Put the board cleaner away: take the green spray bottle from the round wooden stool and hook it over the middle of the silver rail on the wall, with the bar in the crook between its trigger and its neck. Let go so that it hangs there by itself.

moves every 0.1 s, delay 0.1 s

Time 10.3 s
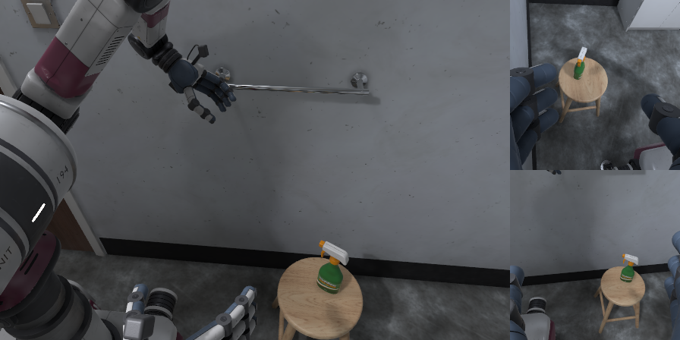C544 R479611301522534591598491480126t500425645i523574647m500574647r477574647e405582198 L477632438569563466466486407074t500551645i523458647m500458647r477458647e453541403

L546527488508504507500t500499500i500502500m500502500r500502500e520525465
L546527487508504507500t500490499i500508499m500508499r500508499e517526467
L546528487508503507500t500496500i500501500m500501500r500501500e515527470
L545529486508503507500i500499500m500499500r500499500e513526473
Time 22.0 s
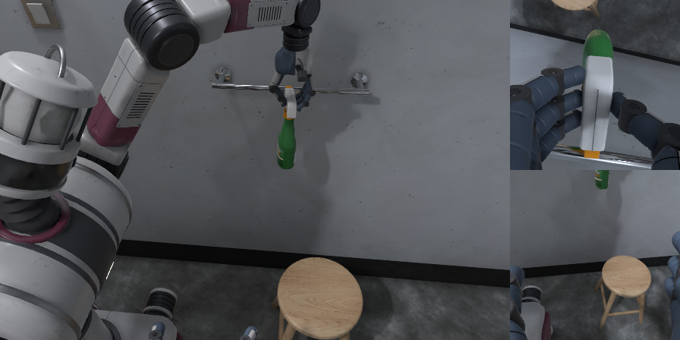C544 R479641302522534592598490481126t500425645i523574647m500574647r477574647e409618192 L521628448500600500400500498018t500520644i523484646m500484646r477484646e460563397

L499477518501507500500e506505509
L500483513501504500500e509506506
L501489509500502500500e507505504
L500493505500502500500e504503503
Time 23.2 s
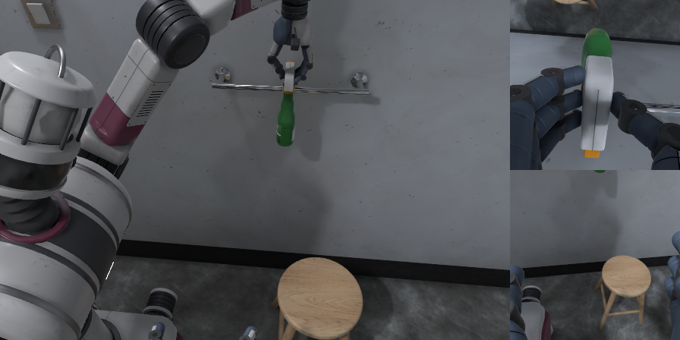C544 R479641301522534592598490481126t500425645i523574647m500574647r477574647e409618192 L521617458500600500400500509018t500520644i523484646m500484646r477484646e463566403

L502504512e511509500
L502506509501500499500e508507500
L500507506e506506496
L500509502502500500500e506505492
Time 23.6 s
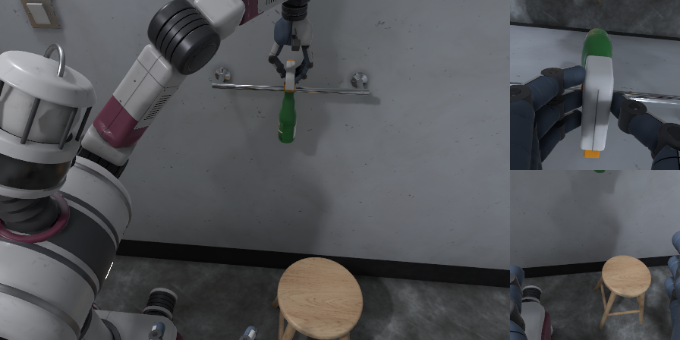C544 R479641302522534592598490481126t500425645i523574647m500574647r477574647e409618192 L522619463502600502400501509018t500520644i523484646m500484646r477484646e468570403

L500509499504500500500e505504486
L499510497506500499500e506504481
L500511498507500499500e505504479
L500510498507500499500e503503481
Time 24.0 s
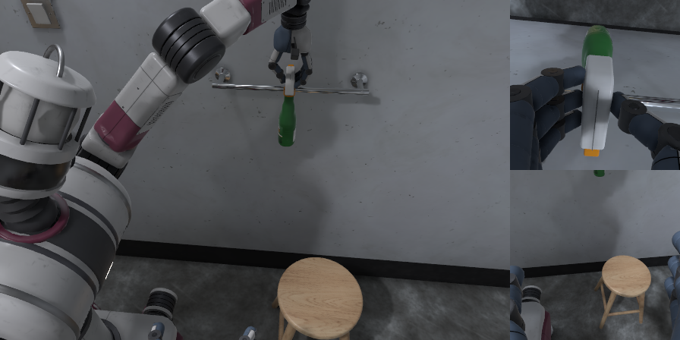C544 R478641301522534592598490481126t500425645i523574647m500574647r477574647e409618192 L522624463502600507400502509018t500520644i523484646m500484646r477484646e470572398

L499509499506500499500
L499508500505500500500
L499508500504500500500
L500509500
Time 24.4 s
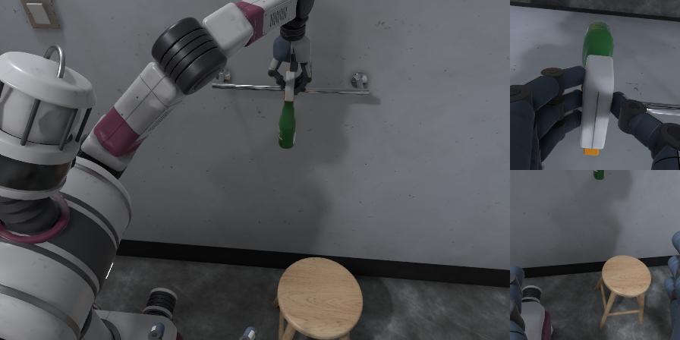C544 R478641301522534592598490481126t500425645i523574647m500574647r477574647e409618192 L522628463503599515400502509018t500520644i523484646m500484646r477484646e471573391

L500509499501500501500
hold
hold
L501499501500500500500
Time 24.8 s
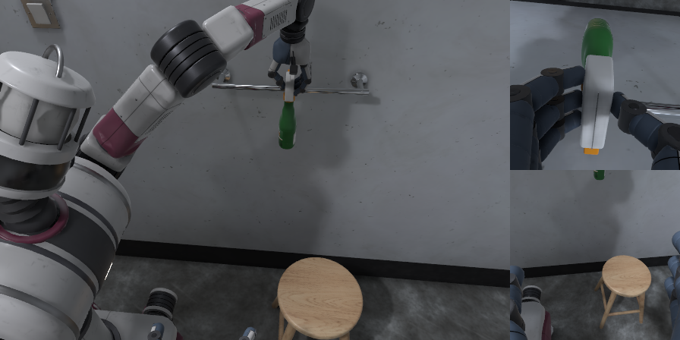C544 R478641301522534592598491481126t500425645i523574647m500574647r477574647e409618192 L521628463503598518400502509018t500519644i523484646m500484646r477484646e471573390

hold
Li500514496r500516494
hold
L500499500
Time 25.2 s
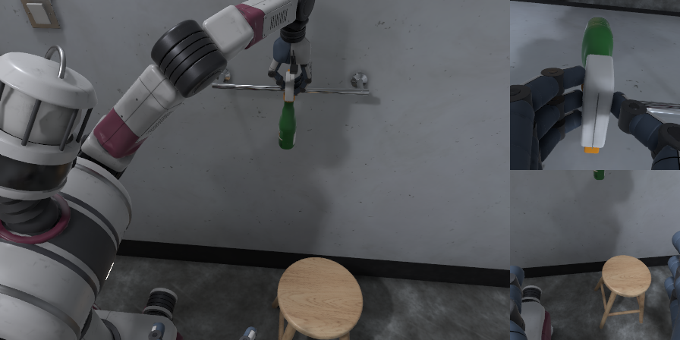C544 R479641301522534592598491481126t500425645i523574647m500574647r477574647e409618192 L522628463503598518400502509018t500520644i523484646m500484646r477484646e471573390

hold
hold
hold
L500498500
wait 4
L500500500500500500500t500485494i500508497m500508497r500509496
Lt500499500i500501500m500501500r500501500
Lt500501500i500499500m500499500r500499500
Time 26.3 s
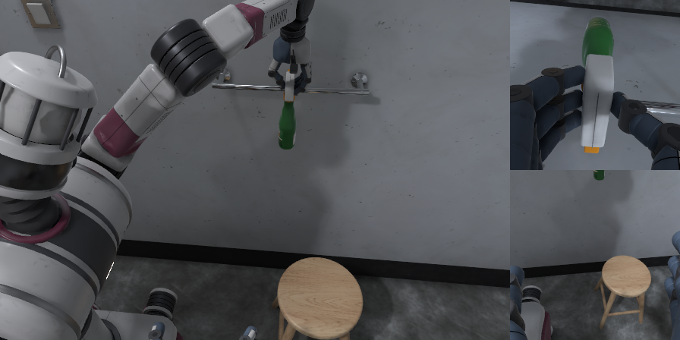C544 R479640301522534592598490481126t500425645i523574647m500574647r477574647e409618192 L522628463504598517400502509018t500520644i523484646m500484646r477484647e471572390

Lt500502500i500497500m500498500r500497500
Lt500503500i500496500m500496500r500496500
Lt500506500i500492500m500492500r500492500
Lt500507500m500493500
Lt500504500
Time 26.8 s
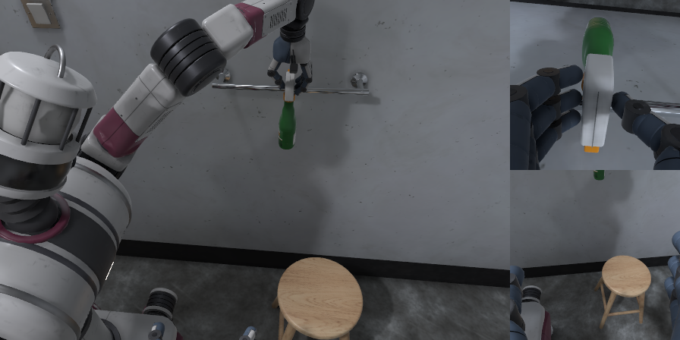C544 R479641301522534592598490481126t500425645i523574647m500574647r477574647e409618192 L522628463504598517400502509027t500524645i523479647m500479647r477479647e471572390

Lt500501500
hold
L500502499t500507500i500492500m500492500r500492499
L499506496t500516500i500484500m500484500r500484499
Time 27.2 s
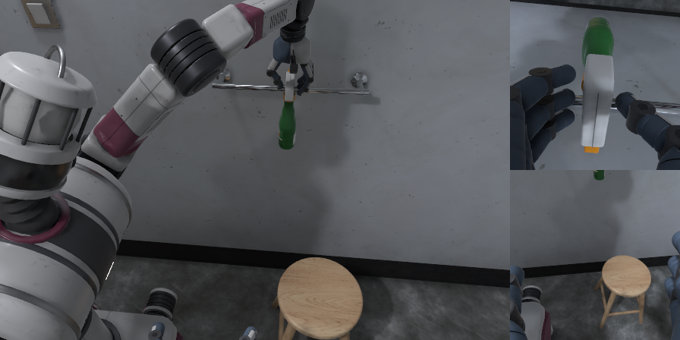C544 R479641301522534592598490481126t500425645i523574647m500574647r477574647e409618192 L522628463503598517400502509036t500528645i523474647m500474647r477474647e471572390

L499505492t500523500i500477500m500477500r500477500
L499498486t500527500i500473500m500473500r500474500
L498492481t500530500i500472500m500472500r500477500
L498488478t500527500i500474499m500474499r500474499
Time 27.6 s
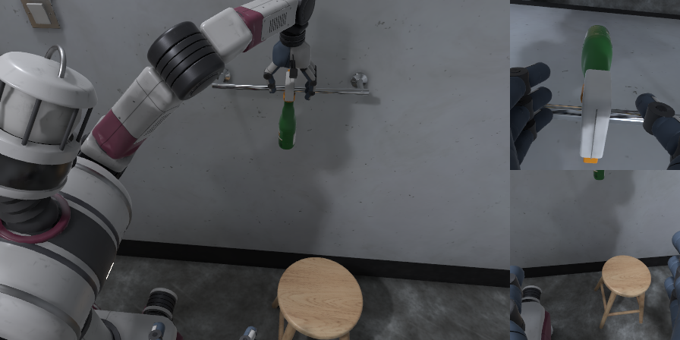C544 R479641302522534592598490481126t500425645i523574647m500574647r477574647e409618192 L521628459503598517400502509084t500551645i523449647m500449647r477449647e470572387

L498486475t500519500i500483499m500483499
L499484472i500491499e493500478
L500482469t500506499i500496500m500496500r500496500e493501478
L502480467e490498481
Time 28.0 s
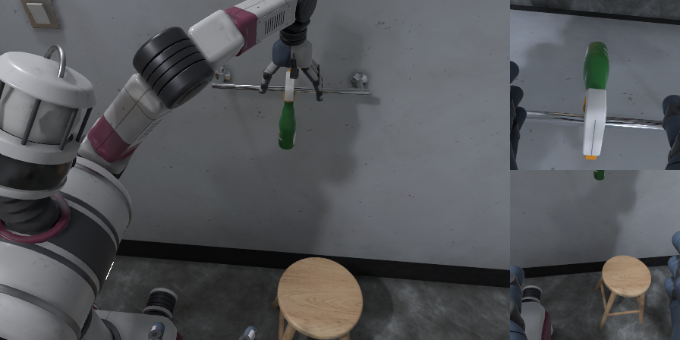C544 R479641302522534592598490481126t500425645i523574647m500574647r477574647e409618192 L521622448504598517400502509126t500573646i523427646m500427646r477427646e467571379

L503479467500500501500e486493488
L502480470e482488495
L502484477i500501500e484489499
L502489484e489492500
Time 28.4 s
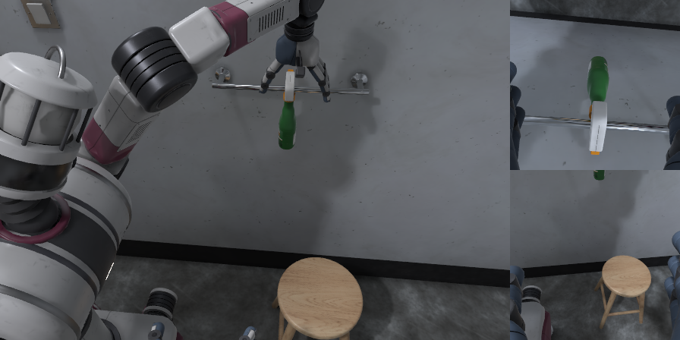C544 R479641301522534592598490481126t500425645i523574647m500574647r477574647e409618192 L522614434503598518400501509126t500576645i523425647m500426647r477426647e461568373

L501494491e494496500
Le497498501
L500500499
hold
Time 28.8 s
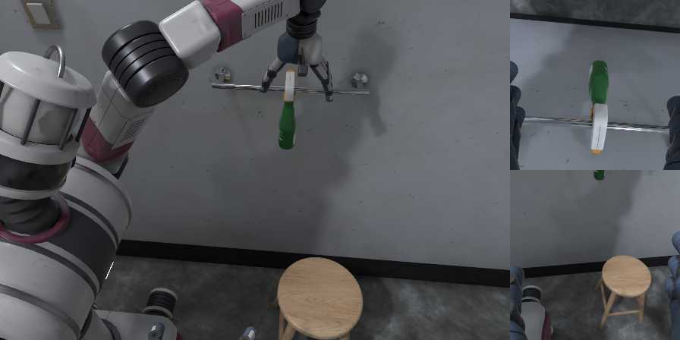C544 R479641301522534592598491481126t500425645i523574647m500574647r477574647e409618192 L522611431503598518400501509126t500576645i523426647m500426647r477426647e458566373

hold
hold
hold
hold
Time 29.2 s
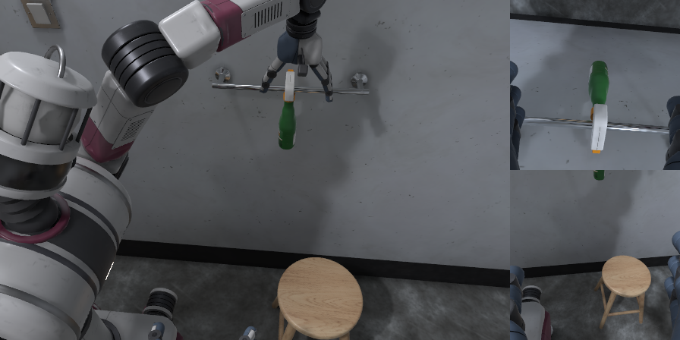C544 R479641301522534592598490481126t500425645i523574647m500574647r477574647e409618192 L522611431503598518400501509126t500576645i523426647m500426647r477426647e458566373

hold
hold
hold
hold
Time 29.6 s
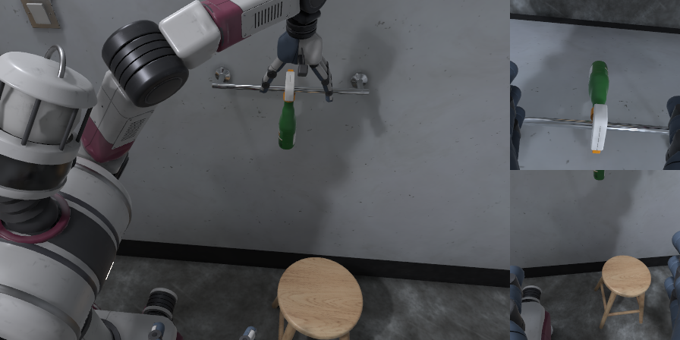C544 R479641301522534592598490481126t500425645i523574647m500574647r477574647e409618192 L522611431503598518400501509126t500576645i523426647m500426647r477426647e458566373

hold
hold
hold
hold
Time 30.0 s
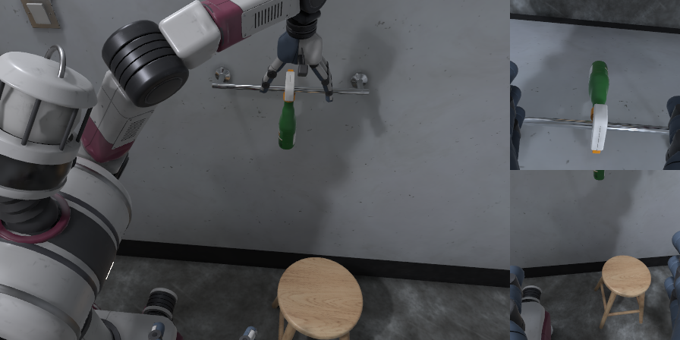C544 R479641301522534592598490481126t500425645i523574647m500574647r477574647e409618192 L522611431503598518400501509126t500576645i523426647m500426647r477426647e458566373

done
